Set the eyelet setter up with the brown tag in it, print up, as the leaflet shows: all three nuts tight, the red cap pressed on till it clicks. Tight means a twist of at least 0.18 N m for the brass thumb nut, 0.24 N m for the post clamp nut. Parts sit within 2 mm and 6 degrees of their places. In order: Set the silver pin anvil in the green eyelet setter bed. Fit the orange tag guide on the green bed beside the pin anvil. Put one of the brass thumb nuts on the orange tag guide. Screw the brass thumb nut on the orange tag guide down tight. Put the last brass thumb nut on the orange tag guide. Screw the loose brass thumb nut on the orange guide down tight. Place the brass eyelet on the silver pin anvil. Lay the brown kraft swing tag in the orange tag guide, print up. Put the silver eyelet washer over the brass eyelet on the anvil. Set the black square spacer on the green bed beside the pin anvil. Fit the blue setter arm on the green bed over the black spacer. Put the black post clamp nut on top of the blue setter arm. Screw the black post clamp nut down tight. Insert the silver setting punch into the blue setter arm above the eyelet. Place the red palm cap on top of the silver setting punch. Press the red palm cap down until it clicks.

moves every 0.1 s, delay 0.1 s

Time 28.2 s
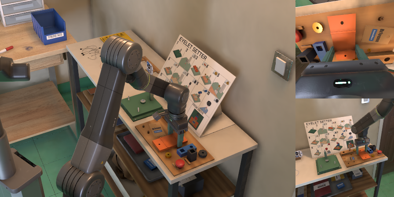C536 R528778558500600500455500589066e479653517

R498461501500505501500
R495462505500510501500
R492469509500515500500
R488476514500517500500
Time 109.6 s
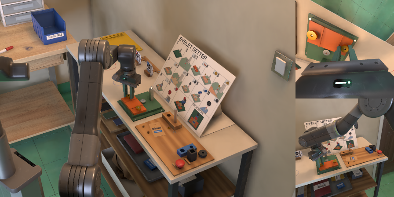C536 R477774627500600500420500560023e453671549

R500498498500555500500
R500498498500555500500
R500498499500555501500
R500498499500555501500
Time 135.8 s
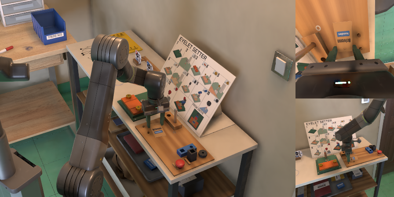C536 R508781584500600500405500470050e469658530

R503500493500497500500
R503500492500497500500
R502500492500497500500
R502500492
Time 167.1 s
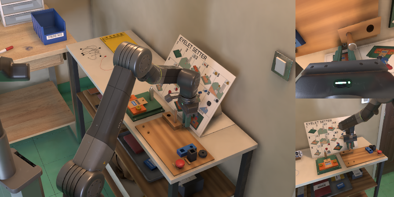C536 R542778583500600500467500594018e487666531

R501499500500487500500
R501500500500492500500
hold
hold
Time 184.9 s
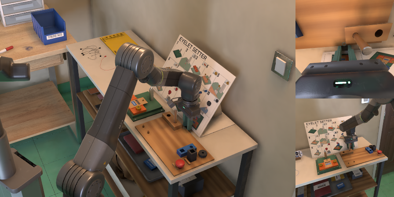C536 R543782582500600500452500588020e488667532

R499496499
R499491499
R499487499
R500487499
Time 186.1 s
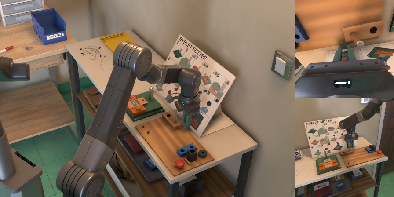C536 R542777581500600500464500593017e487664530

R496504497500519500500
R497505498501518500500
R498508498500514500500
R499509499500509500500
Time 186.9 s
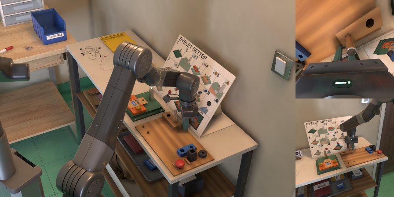C536 R541781581500600500496500600017e487665531

R499501503500500500500
R499501503
hold
hold
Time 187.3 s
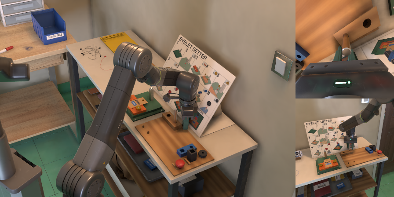C536 R541781582500600500496500600016e487666532

hold
R500500499
R500500498
R500498498
R500495498
R500489498
R499485499
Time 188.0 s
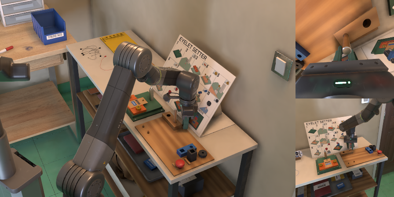C536 R541780582500600500496500600017e487666531

R499488499
R500493499
R500497499
hold
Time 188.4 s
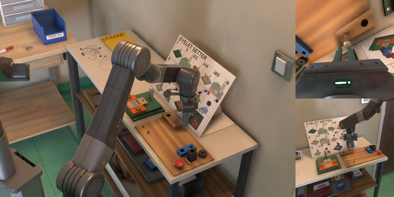C536 R541776582500600500496500600017e486664530

hold
R499505500
R500511500
R500511499
R500508499
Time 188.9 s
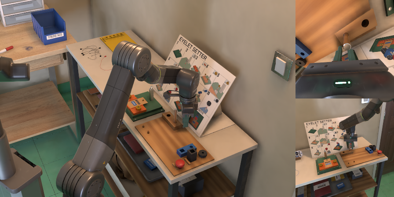C536 R541778582500600500496500600017e486665531

R499506499
R499504500
R499501502
R499501504
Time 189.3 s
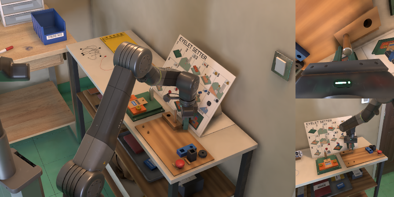C536 R541781582500600500496500600016e487666532

hold
hold
hold
hold
R500500499
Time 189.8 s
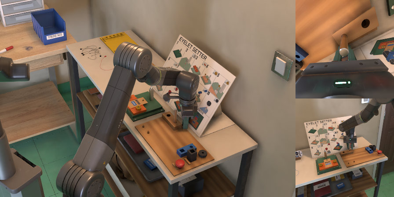C536 R541781583500600500496500600016e487666532

hold
R500497498
R499495498
R499489498
R500486499
R500488499
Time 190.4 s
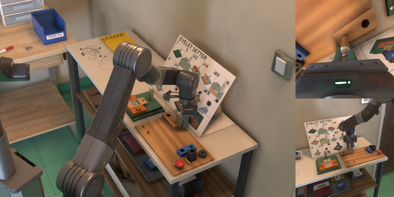C536 R540779583500600500496500600017e486665531

R500494499
R499497499
hold
hold
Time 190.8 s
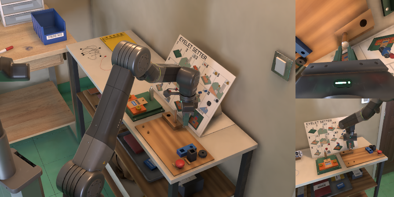C536 R541776582500600500496500600017e486664530

hold
R500506499
R500511499
R500511499
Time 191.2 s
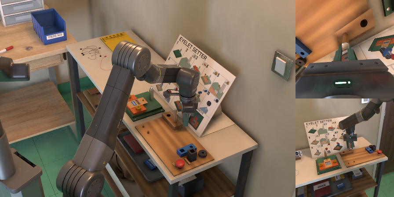C536 R541778582500600500496500600017e486664530

R499508499
R499506499
R500504500
R500501501
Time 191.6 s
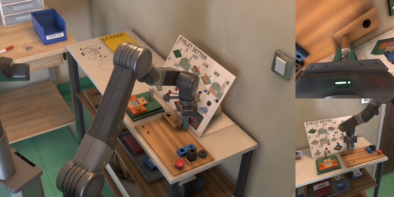C536 R541781582500600500496500600016e487666532

R500501502
hold
hold
hold
hold
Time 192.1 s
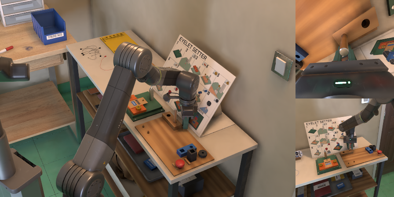C536 R541781583500600500496500600016e487666532

R499500499
R500500498
R500498498
R500495498
R499489499
R499485499
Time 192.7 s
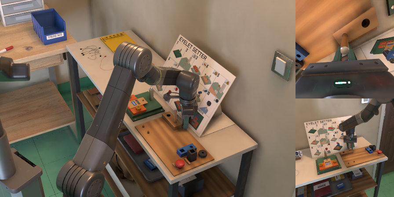C536 R541780583500600500496500600017e487666532

R499488498
R500494498
R500497499
hold
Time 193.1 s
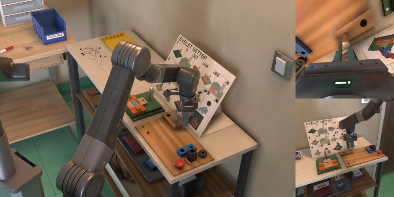C536 R541776582500600500496500600017e486664530

hold
hold
R499506500
R499511500
R500511499
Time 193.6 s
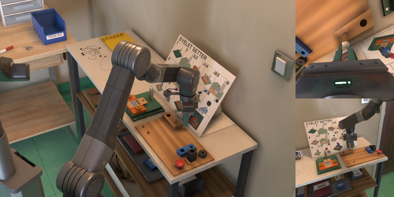C536 R541777582500600500496500600017e486664530

R500508499
R499506499
R499504500
R500501501
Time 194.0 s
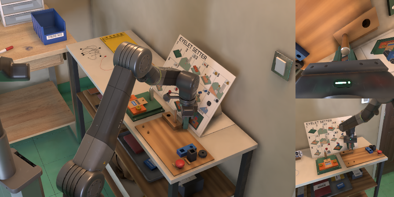C536 R541781582500600500496500600017e487666532

R500501502
hold
hold
hold
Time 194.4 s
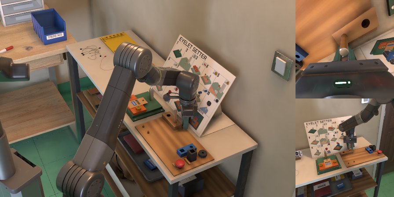C536 R541781583500600500496500600016e487667532

R499500499
R499499498
R500498498
R500495498
R500489499
R499485499
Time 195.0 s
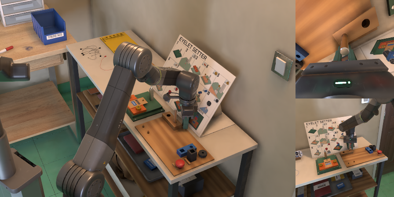C536 R541780583500600500496500600017e487666532

R499488499
R500494499
hold
hold
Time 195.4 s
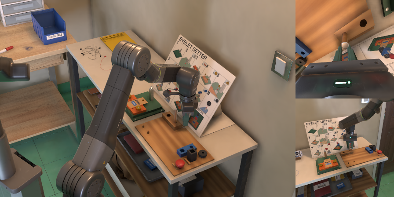C536 R541776583500600500496500600017e486664530

R499499499
hold
R499499499500499500503
R501500500500495500500
R502501502500491500500
R502503502500488500500
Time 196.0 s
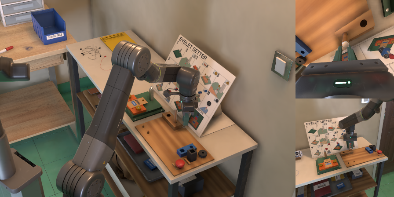C536 R541776583500600500493500600017e486664530

R502503502500486500500
R502503501500485500500
R501504500500484500500
R501504500500484500500
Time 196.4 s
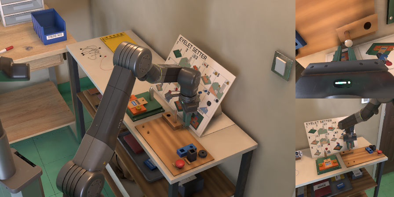C536 R542777584500600500472500596020e487666531

R500504500501486500500
R500507500501491500500
R499508499500496500500
R498505499
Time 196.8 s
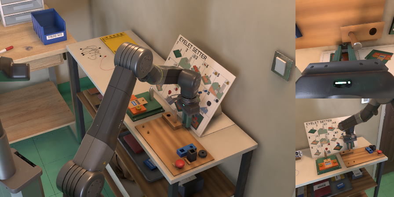C536 R542780584500600500454500589020e488667532

R498501498
hold
hold
R498500499500500500491
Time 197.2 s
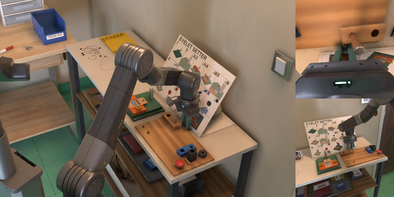C536 R542782584500600500453500588019e488667533

hold
hold
R499499499500500500500
R499499499
hold
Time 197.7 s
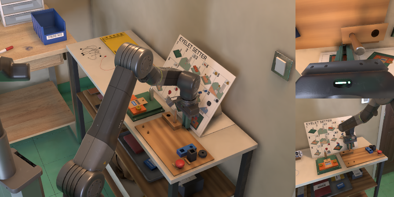C536 R542782584500600500452500588010e488667533

hold
R499499499500500500509
hold
hold
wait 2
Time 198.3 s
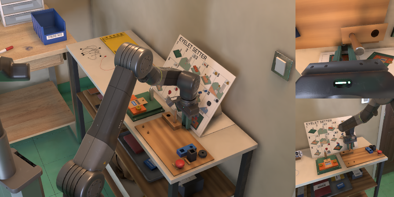C536 R542782584500600500452500588019e488667533

R499495499
R499489499
R499486499
R499488499
R500492500
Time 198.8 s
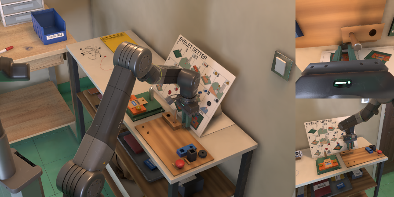C536 R542778584500600500452500588019e487666531

hold
hold
hold
R498501498500506500500
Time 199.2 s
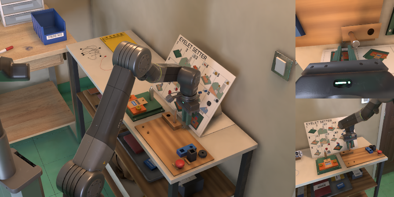C536 R542776584500600500452500588019e486665531

R497503496500512500500
R497503496500515500500
R497503496500515500500
R496504496500513500500
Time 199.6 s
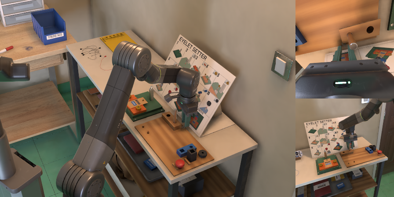C536 R541778583500600500469500595019e486665531

R497504497500511500500
R498505498500506500500
R498506498500502500500
R498505498
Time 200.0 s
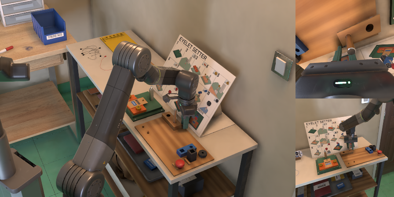C536 R540780582500600500482500598019e486665531

R499504499
R500502498
R500501496
R501501493
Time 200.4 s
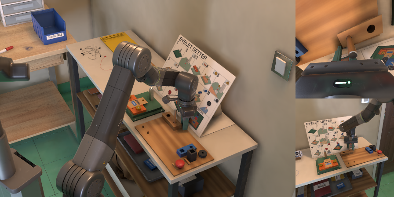C536 R540781581500600500482500598020e486665531

R501501492
R501501492
R501501493
R501501492
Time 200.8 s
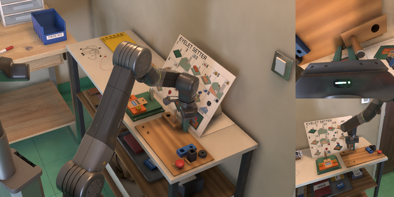C536 R540781579500600500482500598019e487665530

R501501491
R501501492
R500501493
R500501493
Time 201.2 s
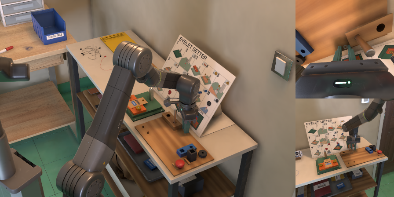C536 R541781576500600500482500598019e487664529

R501501492
R501501492
R501501493
hold
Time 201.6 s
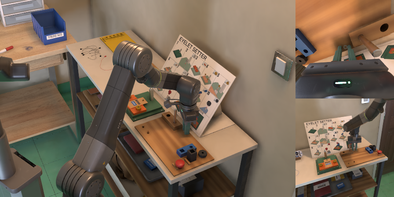C536 R541781574500600500482500598019e487663528

hold
R499501499
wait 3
R499500500
R498498501
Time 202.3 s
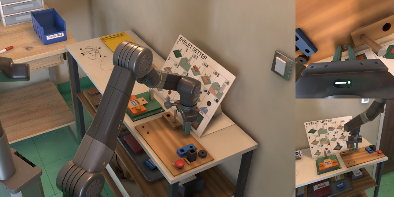C536 R541781573500600500482500598019e487663527

R497496501
R497496500
R497497500500503500500
R498498500500519500500
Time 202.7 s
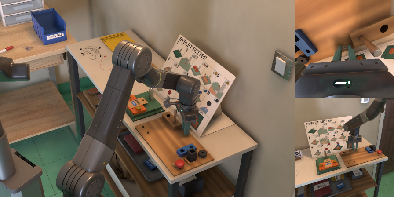C536 R540780573500600500482500598019e486662527

R499498500500536500500
R500499499500547500500
R500499499500553500500
R500500499500555499500
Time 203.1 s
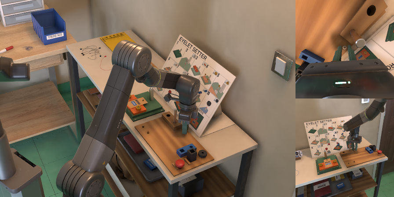C536 R540780573500600499538501592019e486662527

R499499500500554499500
R499499500501550500500
R500500499501544500500
R500501499500527500500
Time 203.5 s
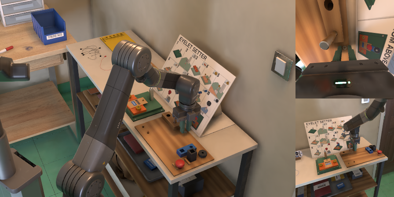C536 R540780574500600500592500538019e486662527

R499502499
R499503499
R499503499
R497501499
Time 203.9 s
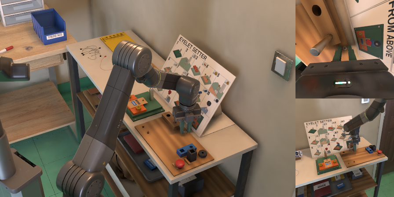C536 R540781573500600500597500524019e487662527

R495501498
R493501498
R491501497
R490501497
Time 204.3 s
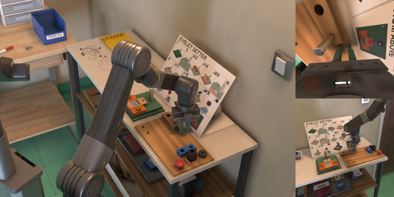C536 R539781573500600500597500524019e486662527

R489501497
R489501497
R490501497
R491501498
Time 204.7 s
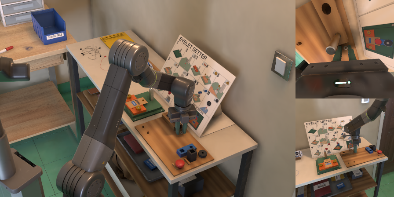C536 R535781572500600500597500524019e484660526

R490501498
R490501497
R490501497
R490501497
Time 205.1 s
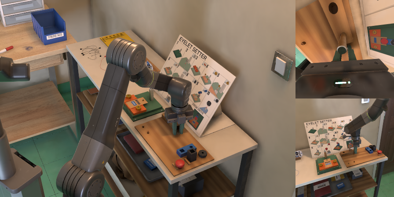C536 R532781571500600500597500524019e482659526

R490501497
R490501498
R490501498
R490501497
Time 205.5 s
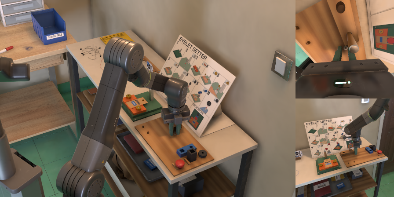C536 R528781571500600500597500524019e480658525

R491501497
R490501497
R490501497
R490501497
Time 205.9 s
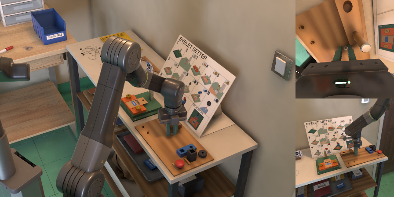C536 R525781570500600500597500524019e478657524

R491501498
R491501498
R490501497
R490501497
